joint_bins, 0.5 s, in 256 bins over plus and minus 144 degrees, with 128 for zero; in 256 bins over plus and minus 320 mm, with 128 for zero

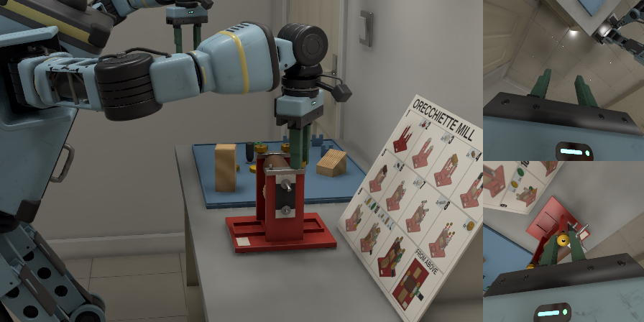R joints 124 62 -88 80 -87 100 52, 537 -462 168, 0 0 -100, -55 -84 0, 22. L joints 148 77 -96 115 -72 110 -22, 384 401 254, 0 0 -100, -89 -45 -1, 47. Torso joints 422. Base. Camera 279 -1715 543, 12 95 -28, 99 -12 -1

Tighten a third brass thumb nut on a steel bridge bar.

127 128 130 128 127 129 184 1 128 128 128 128 128 128 128 109 128 128 128 128
